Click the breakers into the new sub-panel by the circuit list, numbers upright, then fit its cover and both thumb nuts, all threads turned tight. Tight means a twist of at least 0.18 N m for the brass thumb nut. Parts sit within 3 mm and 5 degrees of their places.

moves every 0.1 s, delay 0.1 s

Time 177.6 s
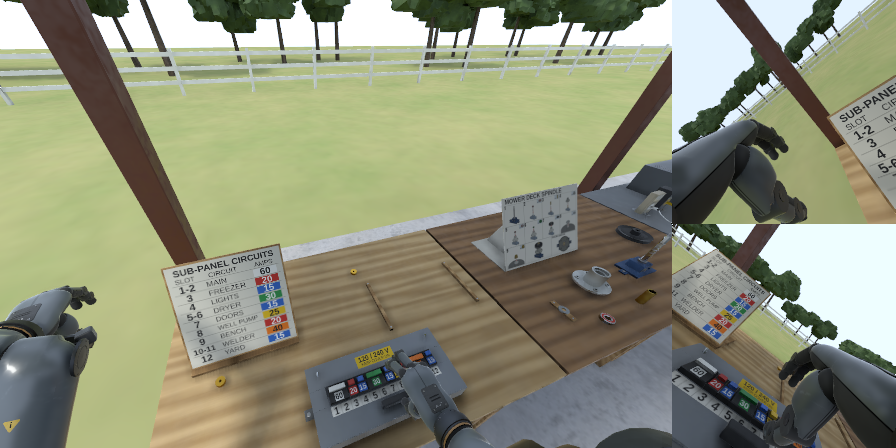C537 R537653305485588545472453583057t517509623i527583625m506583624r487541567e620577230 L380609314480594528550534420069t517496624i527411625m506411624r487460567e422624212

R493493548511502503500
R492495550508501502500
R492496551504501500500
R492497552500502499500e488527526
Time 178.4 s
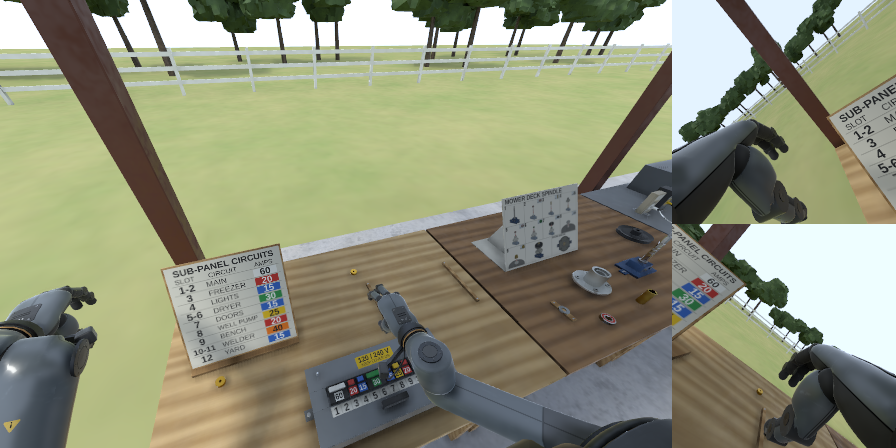C538 R529650352486585552477447581056t517511623i527583625m506583624r487541567e610600255 L380609314480594528550534420069t517496624i527411625m506411624r487460567e421624212

R492500552493502498500e487503549
R492499552493502498500e485500548
R491499552492502498500e483497549
R492500551491502497500e481493549
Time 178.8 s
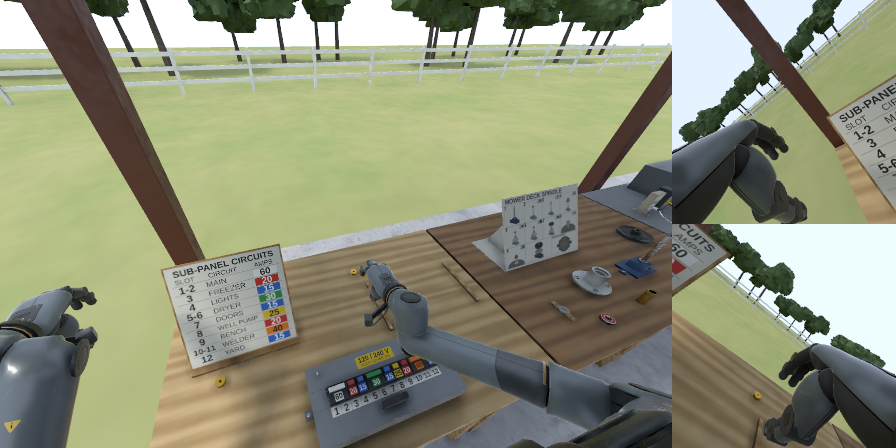C538 R526650374490590542478457587056t517511623i527583625m506583624r487541567e604600276 L380609314480594528550534420069t517496624i527411625m506411624r487460567e422625212

R493502546489501497500e481489546
R494502539488501497500e481486542
R495502529489501498500
R496503523490501498500
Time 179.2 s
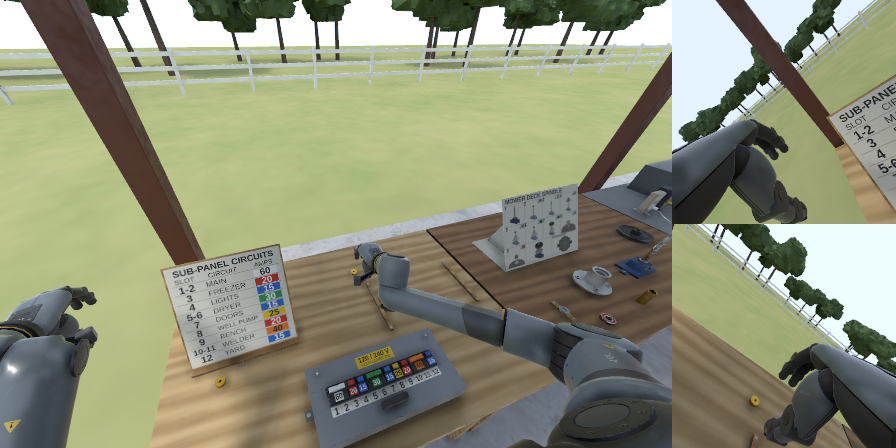C538 R524651390494596529478471593056t517511623i527583625m506583624r487541567e598596290 L380609314480594528550534420069t517496624i527411625m506411624r487460567e422624212

R496508527488501497500
R495512536486501497500
R493518542487501498500
R492523540489500498500
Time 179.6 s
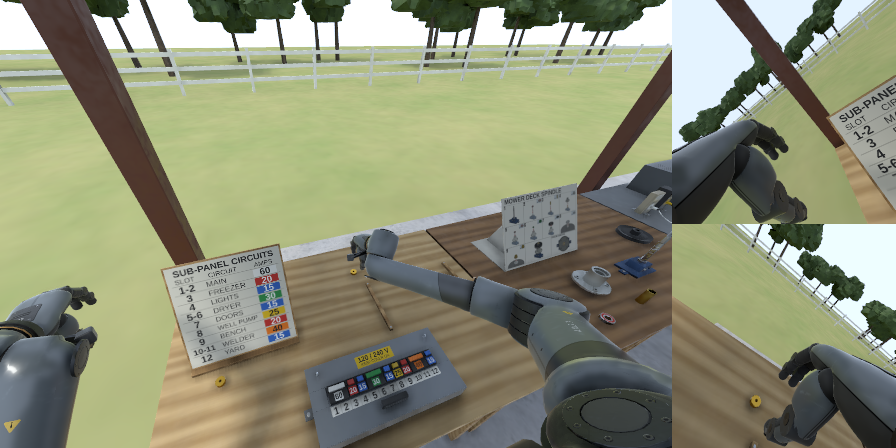C537 R521657405499600508478492597056t517511623i527583625m506583624r487541567e582591308 L380609314480594528550535420069t517496624i527411625m506411624r487460567e421625212

R494521530492500498500
R497514520495500499500
R499506509
hold
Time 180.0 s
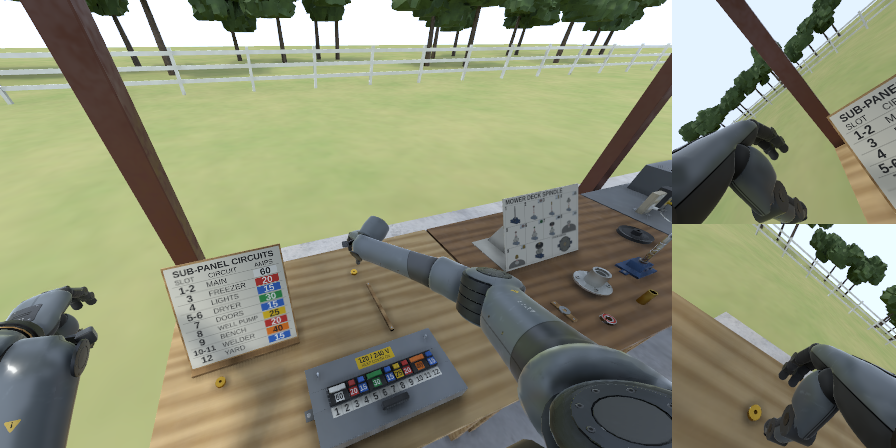C538 R520663415500600499478501597056t517511623i527583625m506583624r487541567e567590314 L380610314480594528550534420069t517496624i527411625m506411624r487460567e422624212

hold
hold
hold
hold
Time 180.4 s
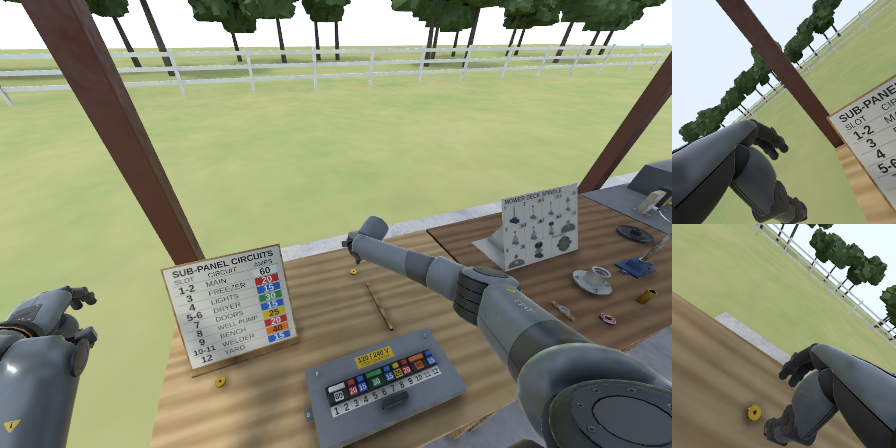C538 R520663415500600500478500598056t517511623i527583625m506583624r487541567e566590315 L380609314480594528550534420069t517496624i527411625m506411624r487460567e421625212

R500503500 L500502499
R500509500e500507501 L500508499e500509500
R500517499e501516501 L500517500e500518501
R500523500e500522500 L500524501e501522500
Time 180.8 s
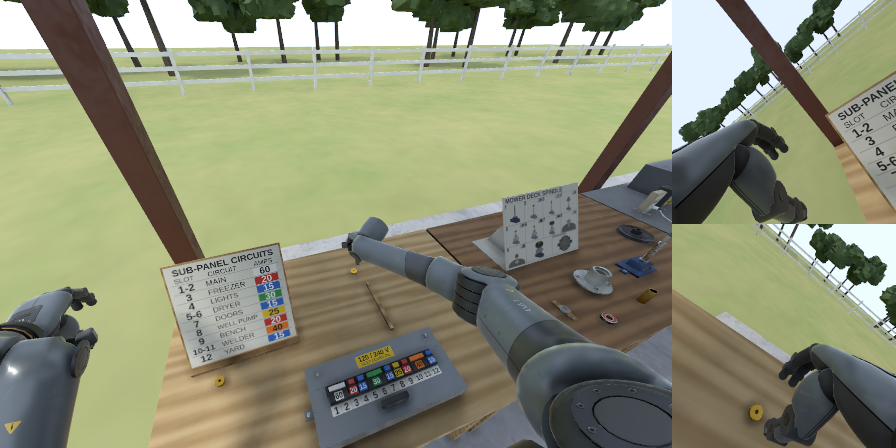C537 R520664415500600500478500598056t517511623i527583625m506583624r487541567e566590315 L380610314480594528550534420069t517496624i527411625m506411624r487460567e422625212

R500526501e497523500 L500525501e502521498
R500523500e498522500 L500524500e501521498
R500518500e501520500 L500519499e499520501
R500511500e504516501 L500511499e497518504
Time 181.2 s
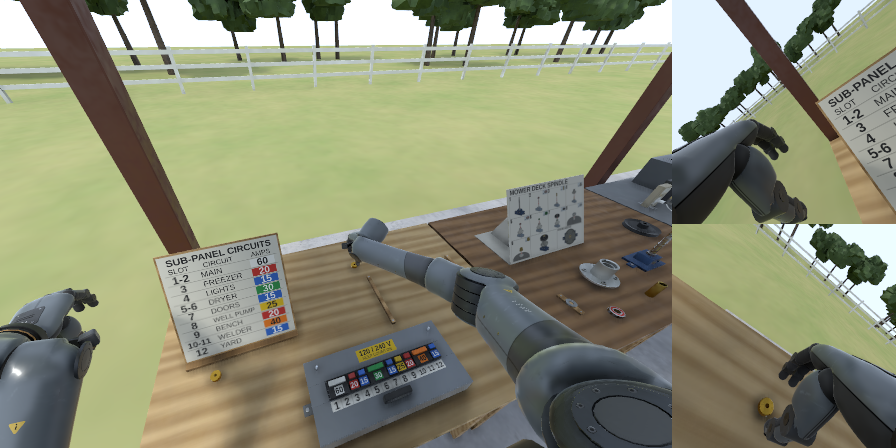C538 R520665415500600500478500598056t517511623i527583625m506583624r487541567e566590315 L380611314480594528550534420069t517496624i527411625m506411624r487460567e422625211

Le497509503
hold
hold
hold
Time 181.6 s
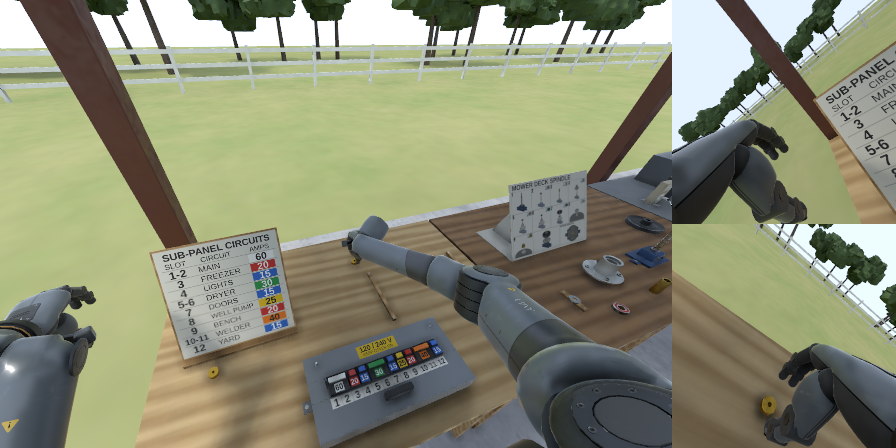C538 R520663415500600500478500598056t517511623i527583625m506583624r487541567e567590315 L380609314480594528550534420069t517496624i527411625m506411624r487460567e421624212

R500500499
R500502499t500505500i500495500m500495500
R500505500
R500509500i500495500m500495500
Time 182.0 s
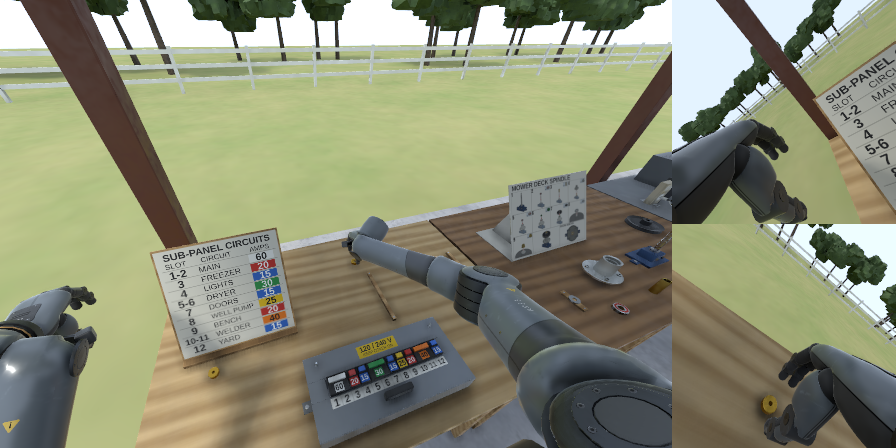C538 R520664415500600500478500598049t517514623i526579625m506580624r487541567e566590315 L380609314480594528550534420069t517496624i527411625m506411624r487460567e421624212

R500513500500501500500t500504500i500495500m500495500
R500515499t500504500i500495500m500495500
R499514499t500504500i500495500m500495500
R500512500t500504500i500495500m500495500
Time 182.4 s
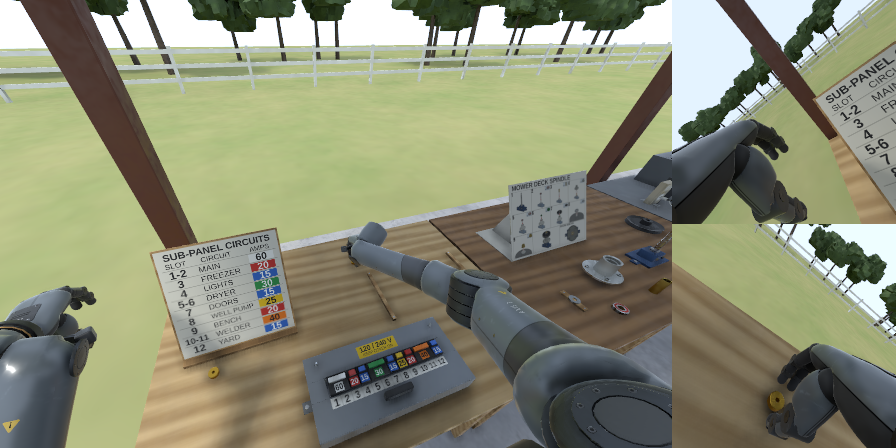C538 R520670414500600499479501598039t517518623i526574625m506574624r487541567e563592314 L380609314480594528550534420069t517496624i527411625m506411624r487460567e422624212

R500509500t500504500i500495500m500496500
R500505500t500504500i500495500m500496500
R500503500t500504500i500495500m500496500
Rt500504500i500495500m500496500
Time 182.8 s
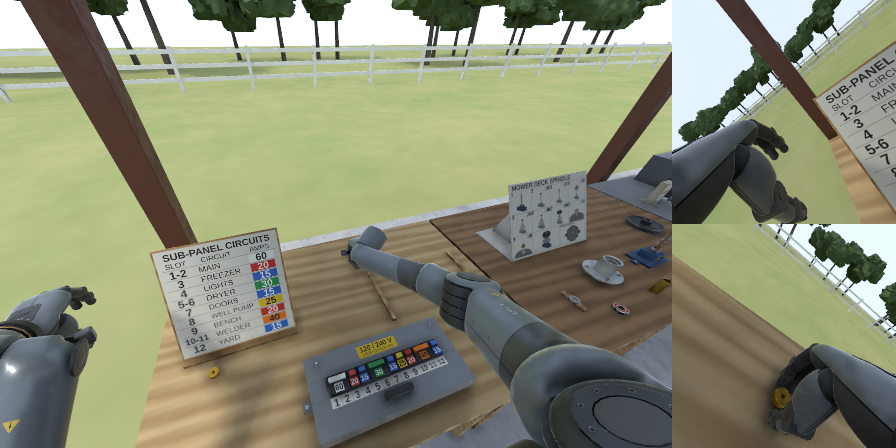C538 R520673414500600500479500598029t517523623i525568625m506569624r487541567e560593314 L380609314480594528550534420069t517496624i527411625m506411624r487460567e421624212

Rt500504500i500495500m500496500
Rt500504500i499495500m500496500
Rt500504500i499494500m500496500
R501501500t500504500i499494500m500495500
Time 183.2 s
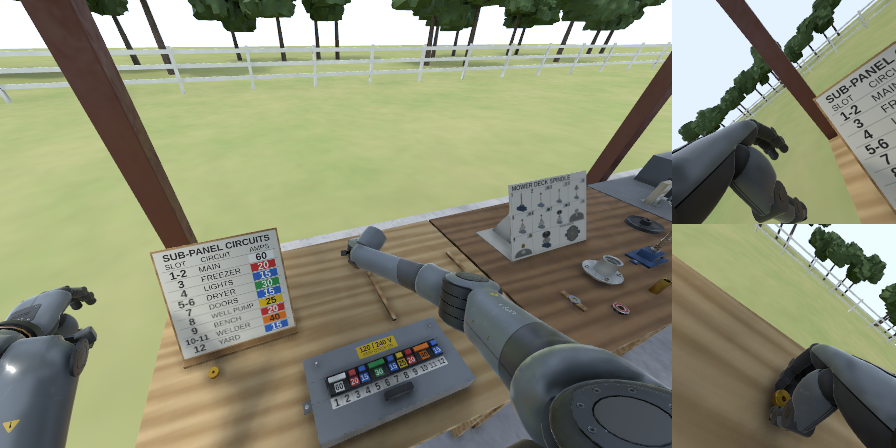C538 R519673415500600500479500598021t517526624i525563625m506564624r487541567e560593314 L380609314480594528550534420069t517496624i527411625m506411624r487460567e422624212

Rt500501500i500498500m500500501
Rt501508498i500496498m500498499r500500499
Rt502516496i499493497m500495497r500500497
R500502500t502521494i499490496m500491496
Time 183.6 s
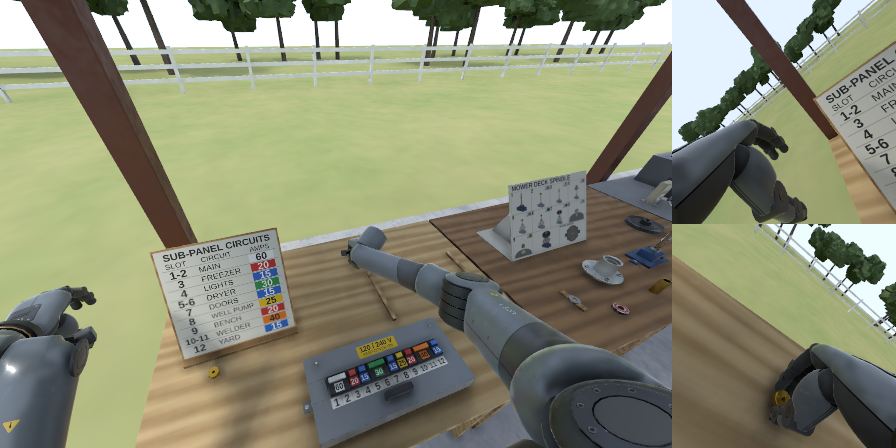C537 R520673415500600500479500598019t517527624i525562625m506563625r487541566e560593314 L380609314480594528550534420069t517496624i527411625m506411624r487460567e422624212

R500502500r500500497
Rt502520494i499489497r500500497
Rm500491497
R500498500r500500497
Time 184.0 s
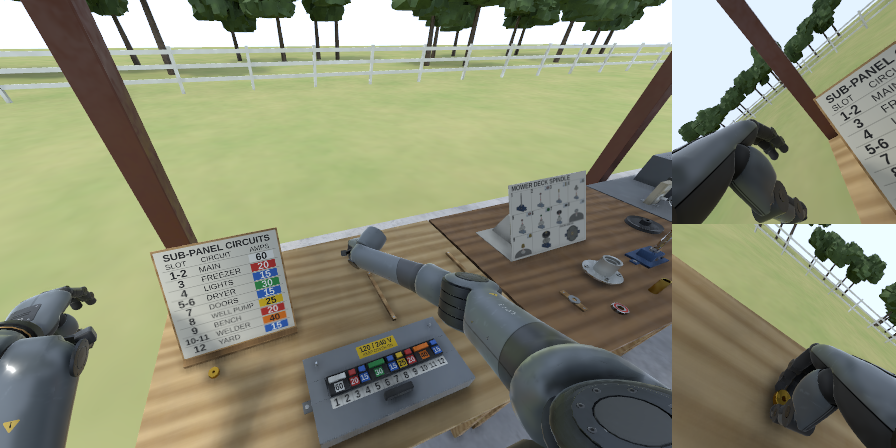C537 R520673415500600500479500598017t517528623i525561625m506562624r487541562e560593314 L380609314480594528550534420069t517496624i527411625m506411624r487460567e422625212

R501490500
R500478500i499489496m500491496r500500497
R500467500
R500462499
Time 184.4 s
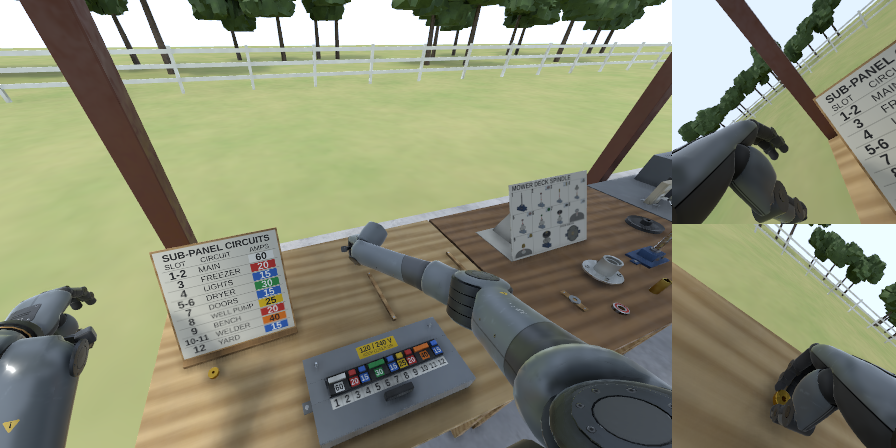C538 R520665414500600500479500598017t516528623i525561625m506562624r487541558e566591314 L380609314480594528550534420069t517496624i527411625m506411624r487460567e421624212

R501460498r500501498e521484503
R503464494500499500500e524485500
R508472487e528489495
R515483477500499500500r500501499e535493488
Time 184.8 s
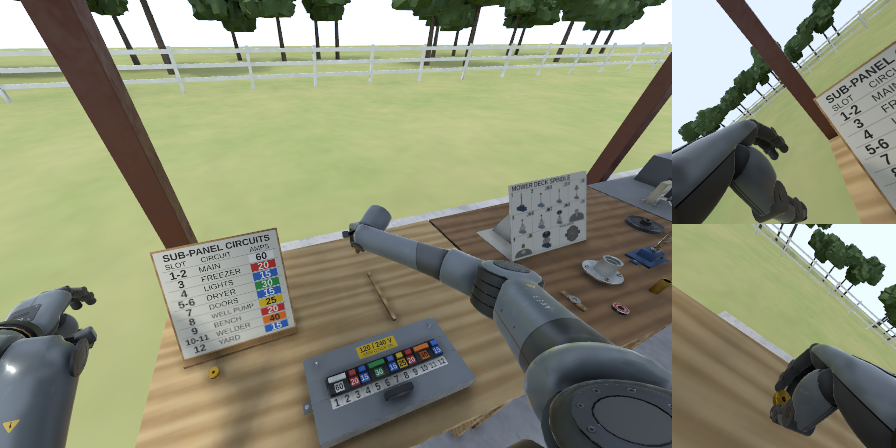C538 R521650412500600500478500598017t516528623i525561625m506562624r487542557e577585314 L380609314480594528550534420069t517496624i527411625m506411624r487460567e422624212

R523492466
R527498459499498500500
R528500456499497500500
R528500456
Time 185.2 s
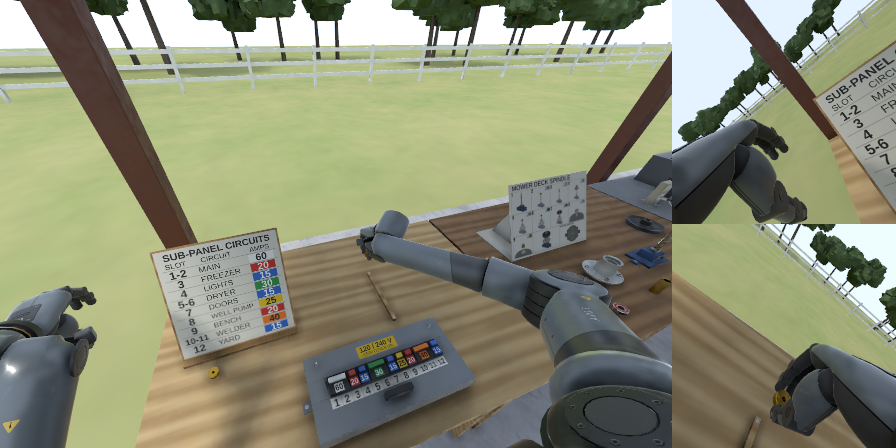C538 R532647395500600500476500597017t516528623i525561625m506562624r486542556e595582303 L380609314480594528550534420069t517496624i527411625m506411624r487460567e421625212

R528501456499498500500
R528501456499498500500e536476469
R529501456500498500500
R529501456500498500500
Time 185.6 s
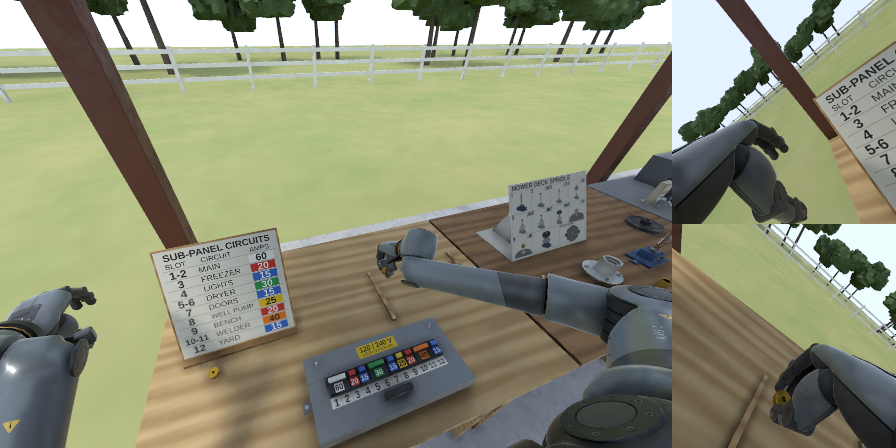C538 R542647379501600500474500596017t516528623i525561625m506562624r486542556e608577293 L380609314480594528550534420069t517496624i527411625m506411624r487460567e422625212

R529502455499498500500
R529503456
R529505457499499501500
R528507458
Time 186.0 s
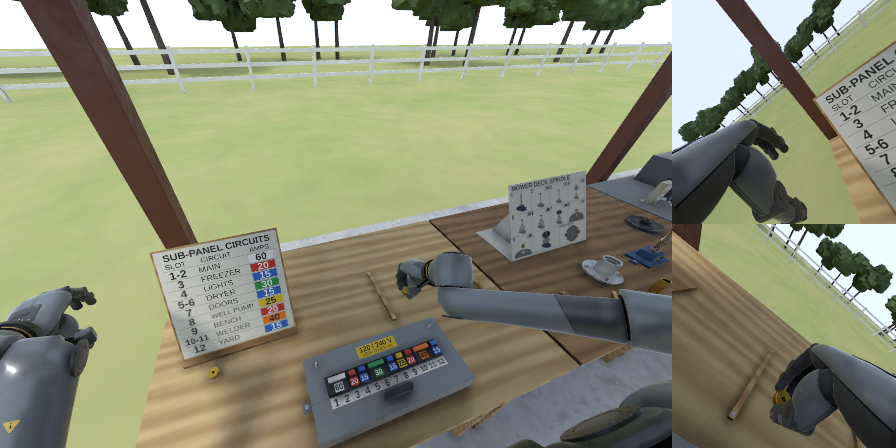C538 R556648357500600501471500596017t516528623i525561625m506562624r486542556e620558277 L380609314480594528550534420069t517496624i527411625m506411624r487460567e422625212

R526508459500499500500
R522508464e501466488
R517507473
R511505483499500500500
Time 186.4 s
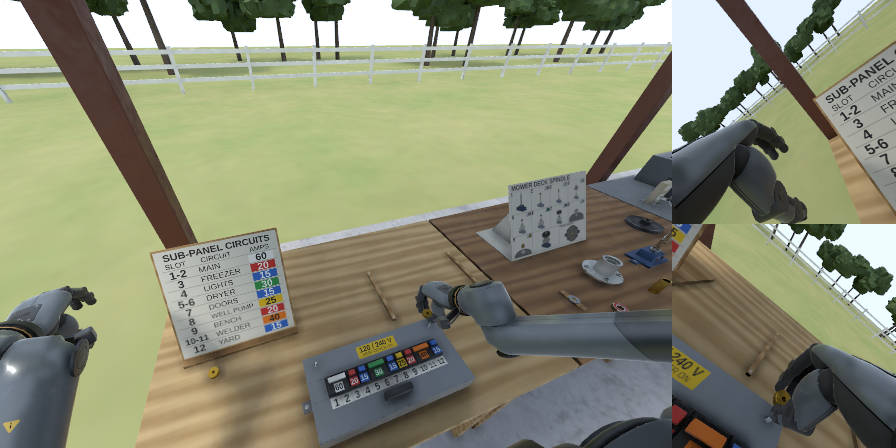C537 R566651342500600501470499595017t516528623i525561625m506562624r486542556e621544271 L380609314480594528550534420069t517496624i527411625m506411624r487460567e421625212

hold
R501501499499500500500
hold
hold
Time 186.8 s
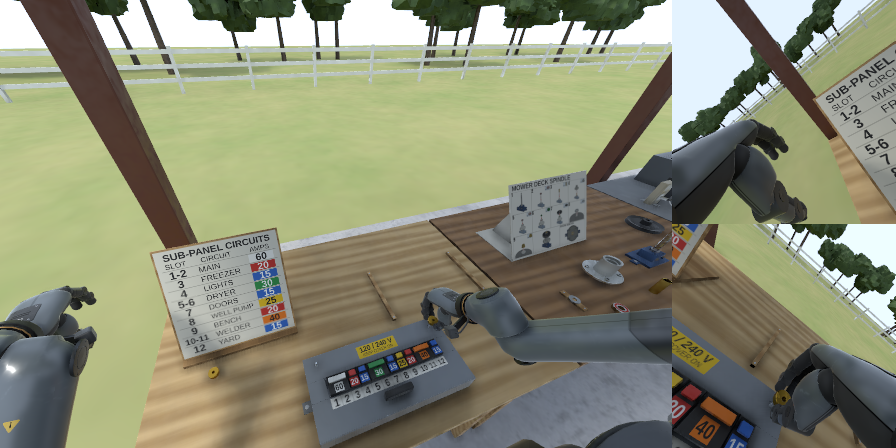C538 R567652340500600500470500595017t516528623i525561625m506562624r486542556e620543271 L380609314480594528550534420069t517496624i527411625m506411624r487460567e421624212

hold
Re504509492
Re507515486
Re508519482
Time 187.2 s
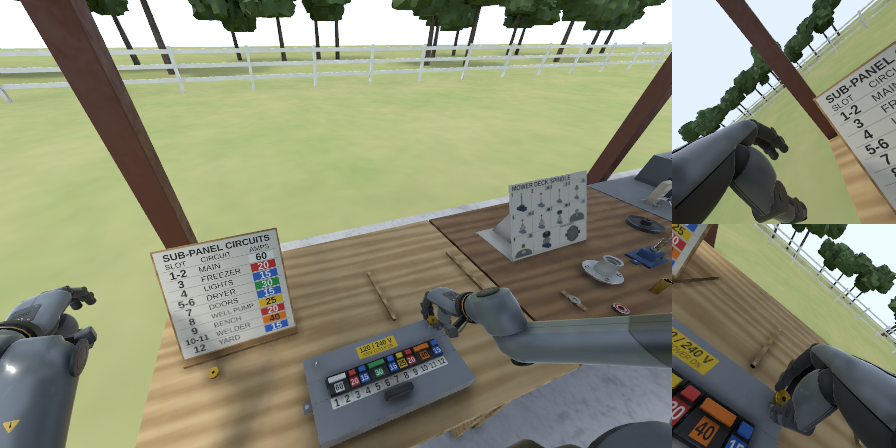C538 R567652340500600500470500595017t516528623i525561625m506562624r486542556e621544269 L380609314480594528550534420069t517496624i527411625m506411624r487460567e422624212

Re507523481
Re507525479
Re505530477
Re503533476
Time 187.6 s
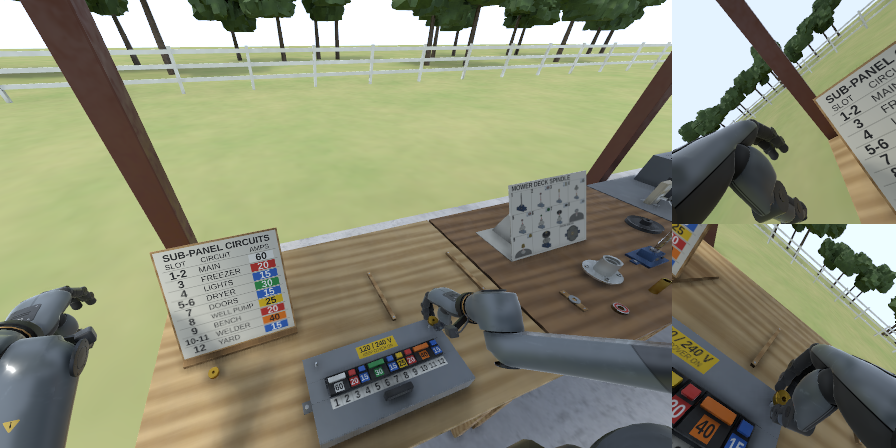C538 R567652340500600500470500596017t516528623i525561625m506562624r486542556e624554262 L380609314480594528550534420069t517496624i527411625m506411624r487460567e421625212

Re501533475
Re498535475
R500499500e494539474
Re490542474
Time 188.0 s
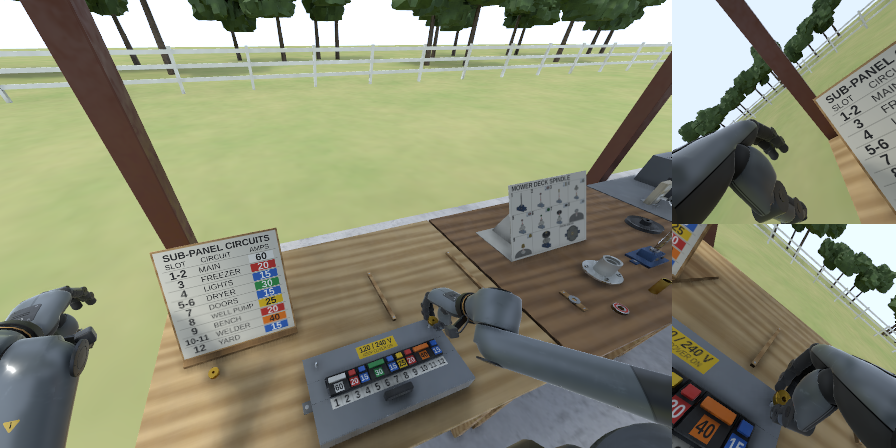C538 R567652340500600500470500596017t516528623i525561625m506562624r486542556e624568251 L380609314480594528550534420069t517496624i527411625m506411624r487460567e421624212

Re485544475
Rt504520494e480546475
Re477542479 L500500500
R500500499e485525488
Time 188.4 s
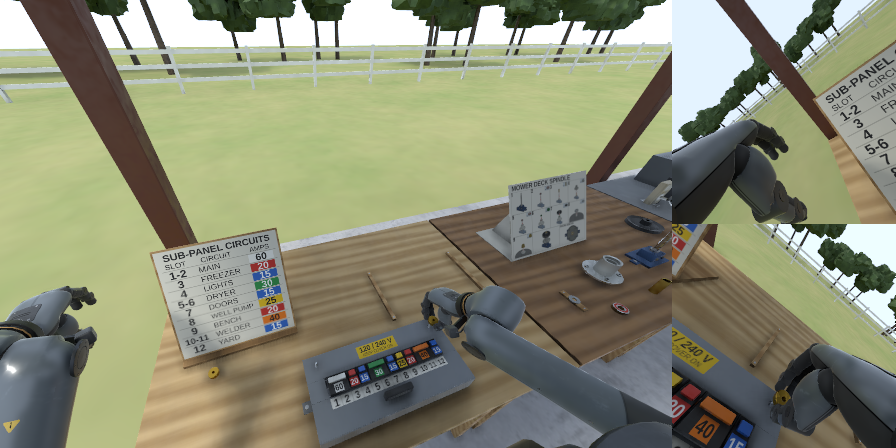C538 R567652340500600500470500596017t517528624i525561625m506562624r486542556e615591238 L380609314480594528550534420069t517496624i527411625m506411624r487460567e422625212

Re495508496
hold
hold
hold
R499504502
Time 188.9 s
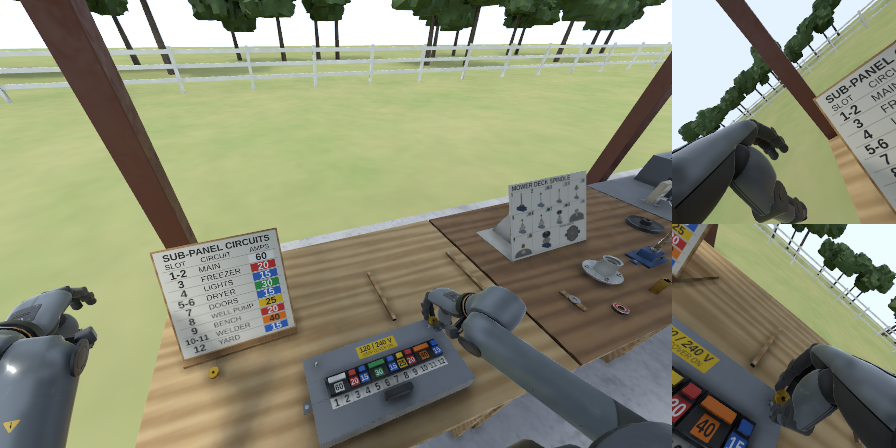C538 R567652340500600500470500596017t518528624i525561625m506562624r486542556e614593237 L380609314480594528550534420069t517496624i527411625m506411624r487460567e421624212

R499508504
R499509503
R500509501
R500508500
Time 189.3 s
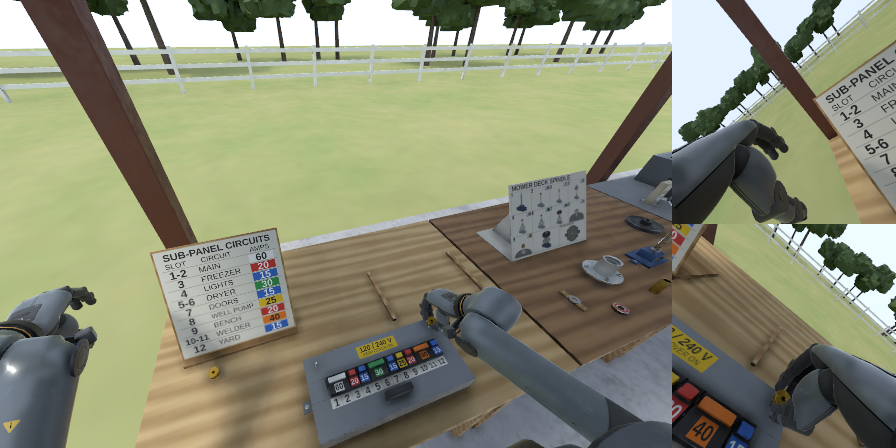C538 R567655341500600500470501596017t518528624i525561625m506562624r486542556e613595238 L380609314480594528550534420069t517496624i527411625m506411624r487460567e422624212

R500508500500501500500
R500506500500506500500t501520494
R500502500500514500500
R500501500500530500500
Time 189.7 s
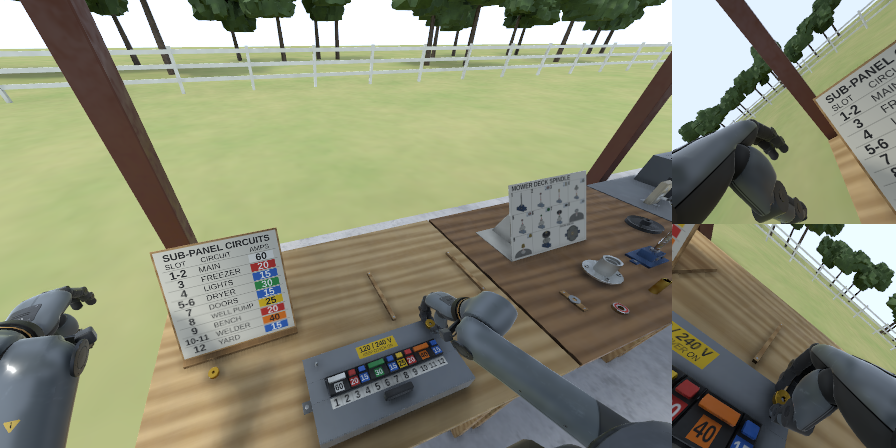C538 R567658341500600500477500597017t517528624i525561625m506562624r486542556e609600237 L380609314480594528550534420069t517496624i527411625m506411624r487460567e421624212

R501501501500546500500
R501501501500554500500
R501501501500555499500
R501501501500554499500e446532521
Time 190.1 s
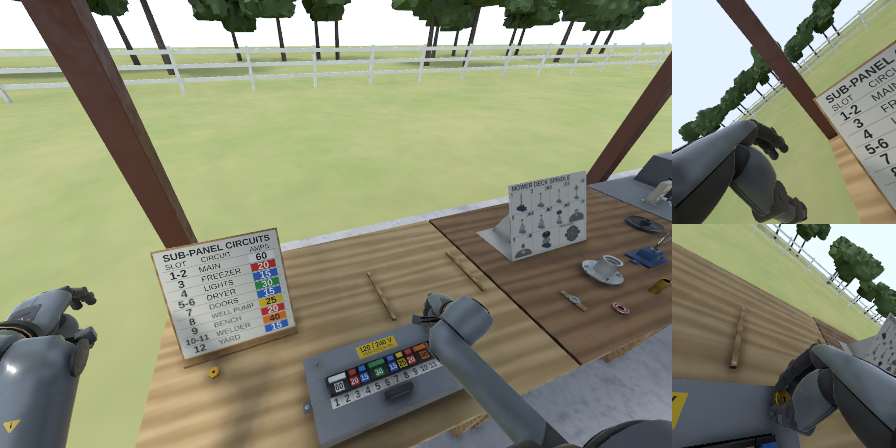C537 R567658342499600500542500591017t516528623i525561625m506562624r486542556e587619236 L380609314480594528550534420069t517496624i527411625m506411624r487460567e422625212

R502501500500552500500
R502501500499551500500
R501501499499547499500
R500501499499529499500
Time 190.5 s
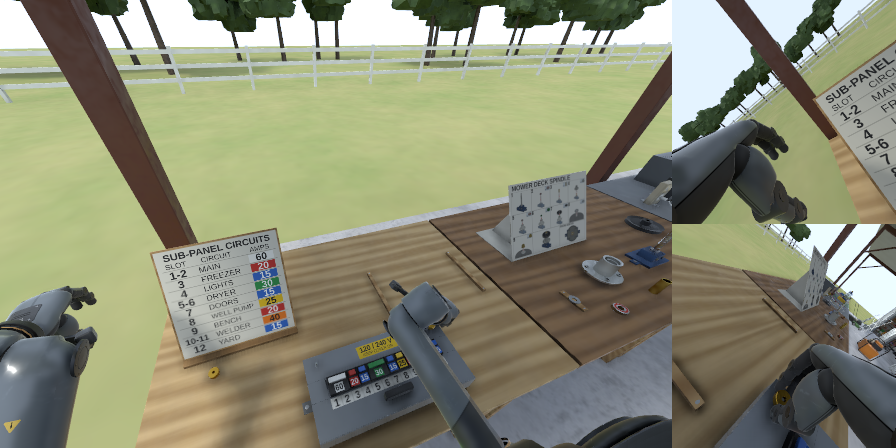C538 R567658342499600501593500536017t516528623i525561625m506562624r486542556e565628249 L380609314480594528550534420069t517496624i527411625m506411624r487460567e422625212

hold
Rt504520494
hold
L500500500500501500500t500498500i500503500m500503500
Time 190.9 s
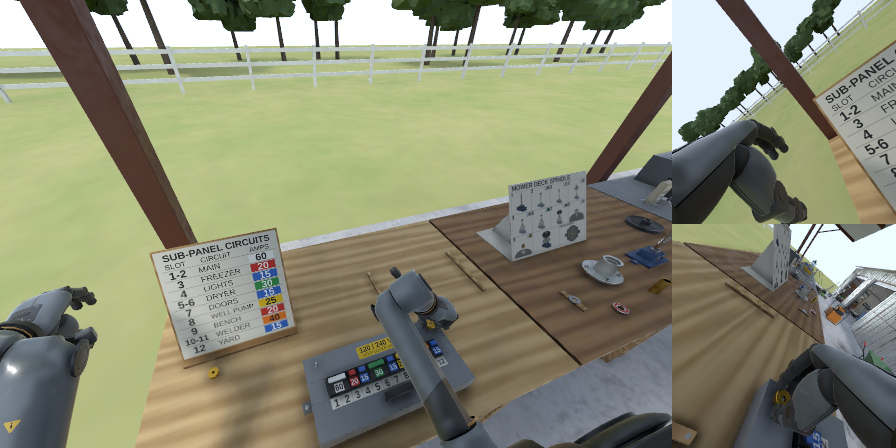C538 R567658342500600500598500520017t516528623i525561625m506562624r486542556e562628251 L380609314480594528550534420069t517496624i527411625m506411624r487460567e421625212

L502502500499506500500t500496500i500505500m500505500
R500501499500500500500 L505505500497511501500i499505500m500505500
L507506499496515502500t500496500i500504500m500504500
L508507500496518501500t500500499i500501500m500500501
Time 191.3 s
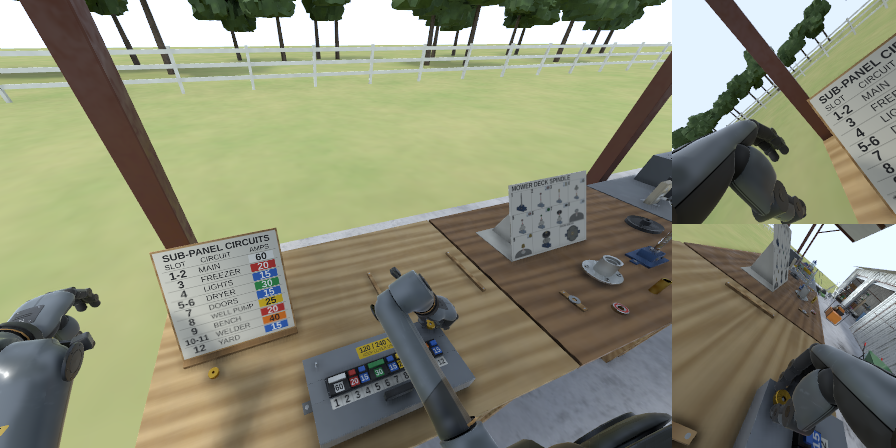C538 R567658342500600501598500519017t517528623i525561625m506562624r486542556e562628251 L382611314483595528540532414061t517493624i527416625m506415624r487460567e419623209

L508507500497519501500t500493500i500504500m500504500r500500499
L508507500497519501500t500499500i500501500m500501500r500500499
L509507500496519501500t500492500i500504500m500504499
L508508500496518501500t500501500i500499500m500499500r500500501
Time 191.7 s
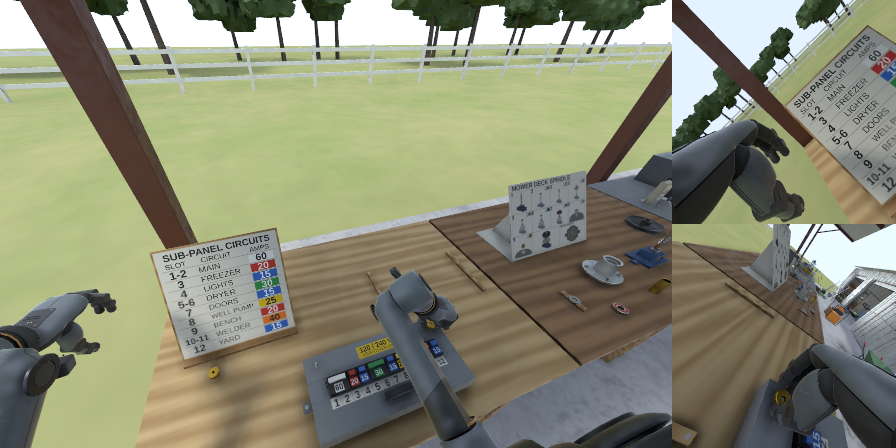C538 R567658342500600501598500519017t517528623i525561625m506562624r486542556e562628251 L385614314488596527514528405054t517489624i527418625m506418625r487460566e413620205

L508508500496518501500t500501500r500500501
L508508500496518501500
L508507500496518501500
L508507501497519501500i500499500
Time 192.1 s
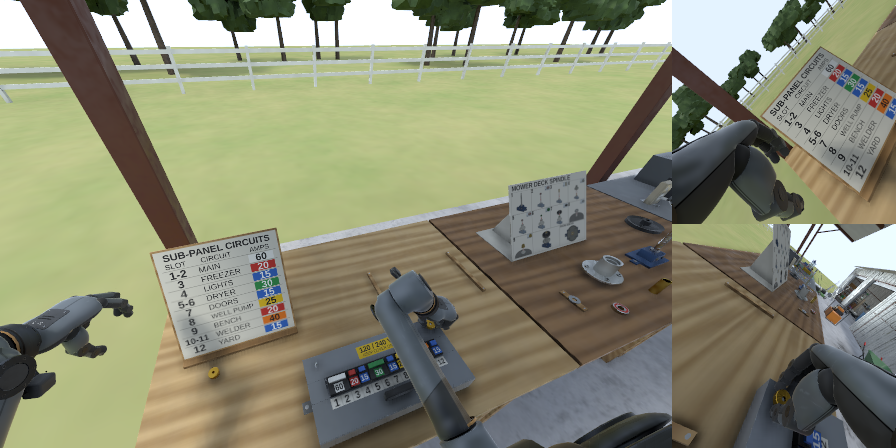C538 R567658342500600501598500519017t517528623i525561625m506562624r486542556e562628251 L389618314493597523487522403055t517489624i527418625m506417625r487460567e406616204

L508508501496519501500
L508508500496518501500
L509508500496518501500
L509508501496519501500
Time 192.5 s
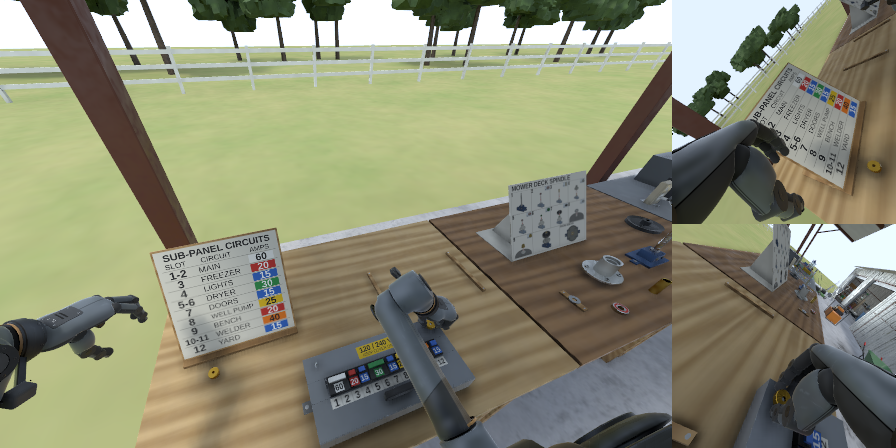C538 R567658342500600501598500519017t517528623i525561625m506562624r486542556e562628251 L393621314497598520463517409056t517489624i527417625m506417625r487460567e402613205

L509509501496519501500e491495512
L509510501496518501500
L510511500496518501500
L511511500497518502500
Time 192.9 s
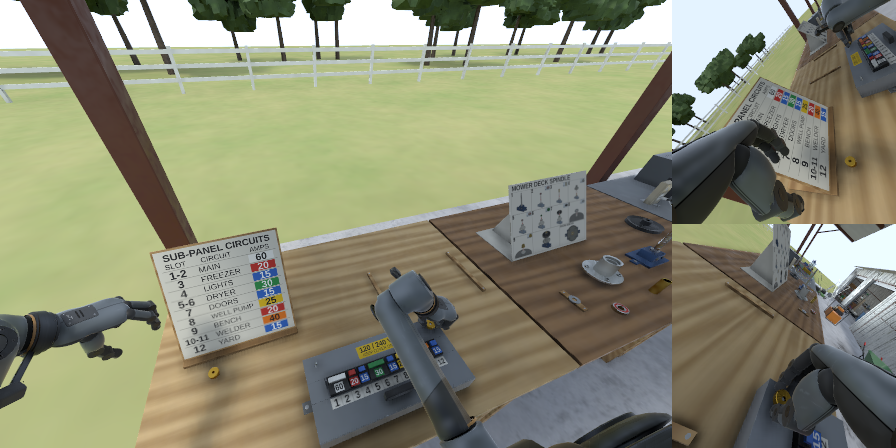C538 R567658342500600501598500519017t517528623i525561625m506562624r486542556e562628251 L397625315500599514436511424056t517489624i527417625m506417625r487460567e397610211

L511511501497518502500
L511513501496518501500
L512515501496518501500
L513517501496518501500
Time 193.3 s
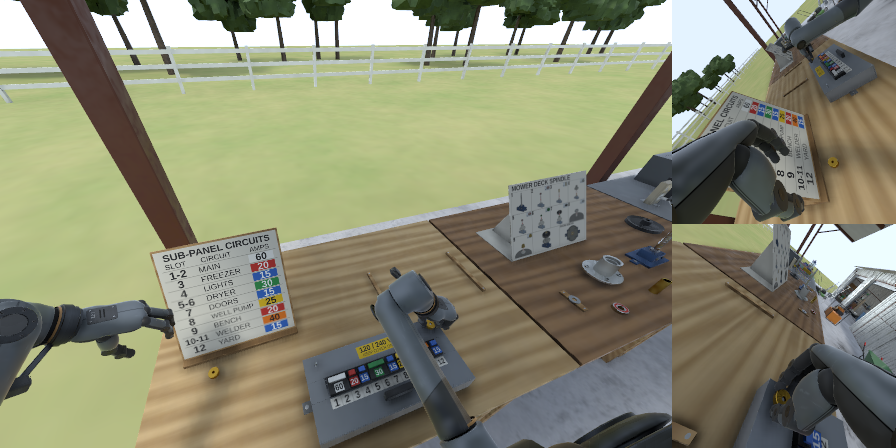C538 R567658342500600501598500519017t517528623i525561625m506562624r486542556e562628251 L402631315501600508417506444056t517489624i527417625m506417625r487460567e394608217

L515519500496518501500
L516522500496518502500
L519529501496516502500
L522536501497514501500
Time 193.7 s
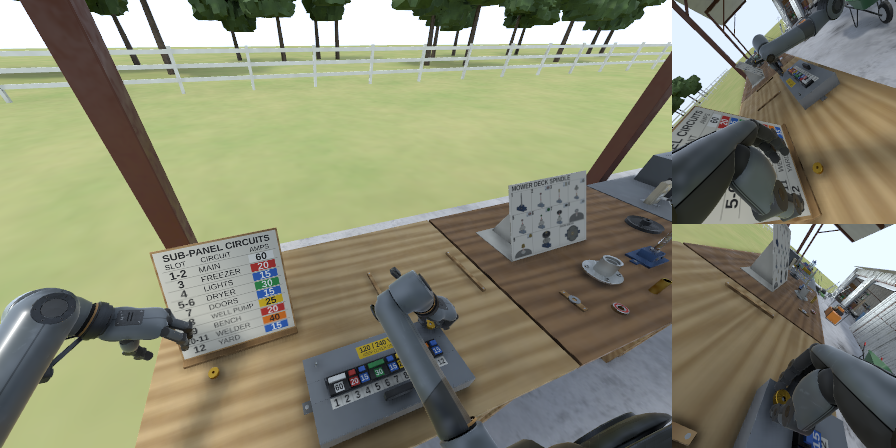C538 R567658342500600501598500519017t517528623i525561625m506562624r486542556e562628251 L408639314501600503406502465056t517489624i527417625m506417625r487460567e394607222

L523542501499508500500
L522542500500503500500
L518534500
L513524500
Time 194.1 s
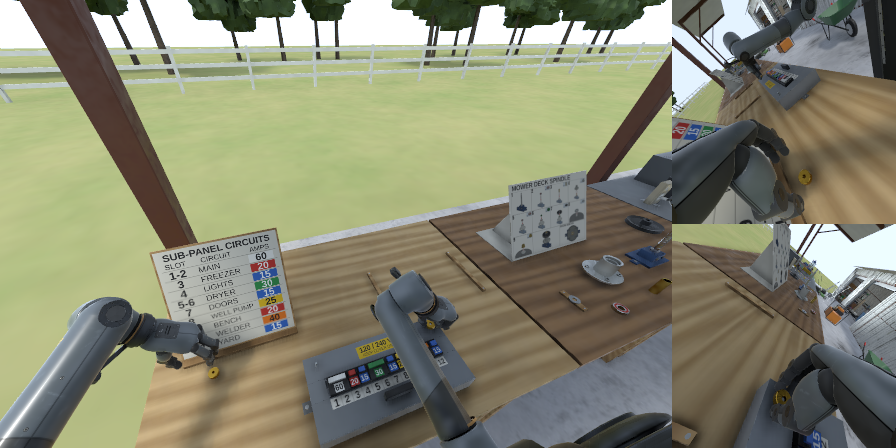C538 R567658342500600501598500519017t517528623i525561625m506562624r486542556e562628250 L418656315500600500402500478056t517489624i527417625m506417625r487460567e398610225

L506512500
hold
hold
L500504500t500497500i500503500m500503500
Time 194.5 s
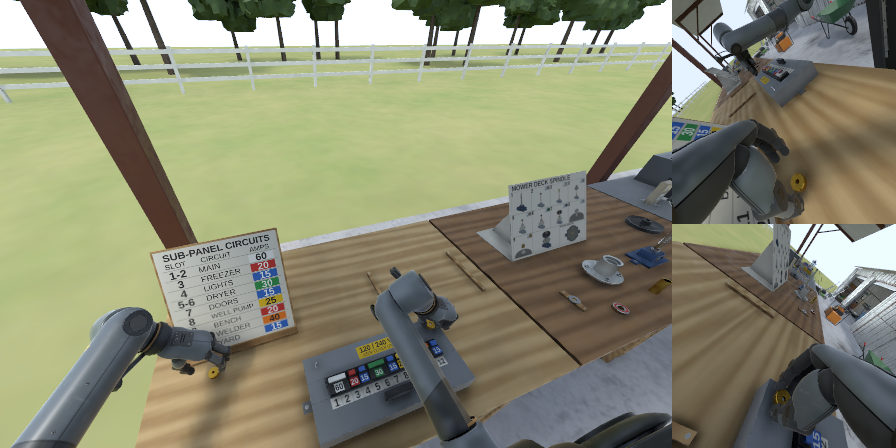C538 R567658342500600501598500519017t517528623i525561625m506562624r486542556e562628251 L421662315500600500402500478056t517489624i527417625m506417625r487460567e400612225

L500508501t500495500i500505500m500505500
L500513502m500505500
L500516502t500496500i500505500m500505500
L500517501t500496500i500505500m500505500
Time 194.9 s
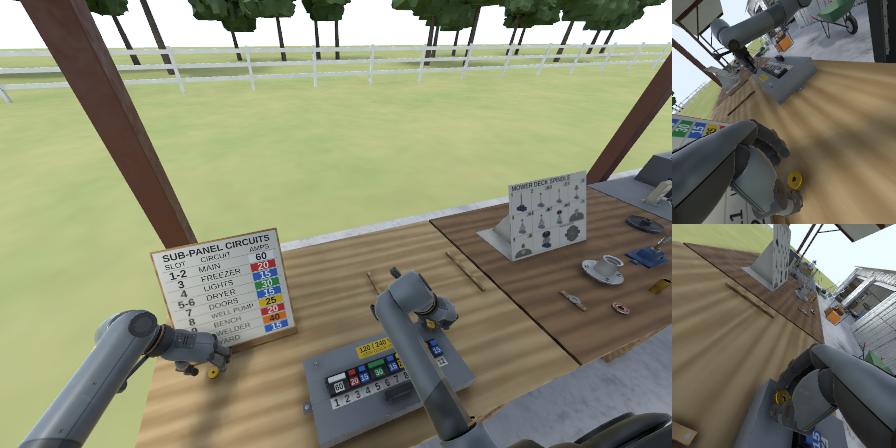C538 R567658342500600501598500519017t517528623i525561625m506562624r486542556e562628251 L421668315500600500402500478046t517485624i526422625m506423625r487460567e401613226

L500515501t500496500i500505500m500505500
L501511501t500496500i500505500m500505500
L500507500t500496500i500505500m500505500
L500504500t500496500i500505500m500505500
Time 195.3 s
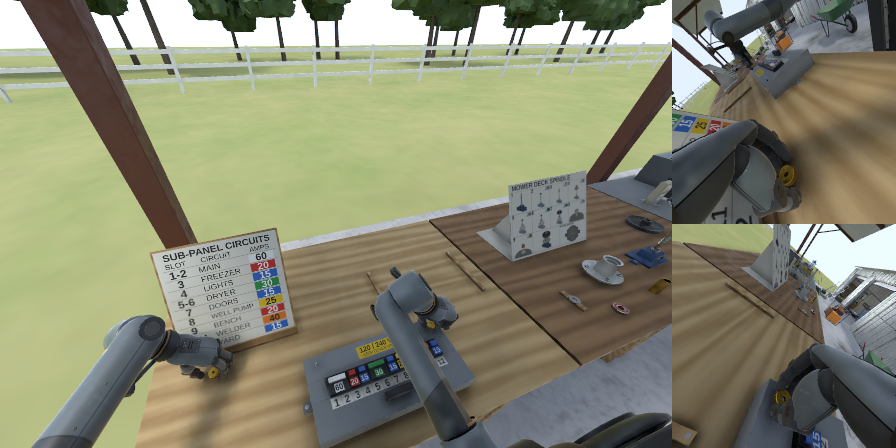C538 R567658342500600501598500519017t517528623i525561625m506562624r486542556e562628250 L421673316500600500402500478035t517480624i526428625m506429625r487460567e402614227

Lt500496500i500505500m500505500
L500501500t500495500i500505500m500505500
Lt500495500i500505500m500505500
Lt500495500i500505500m500505500
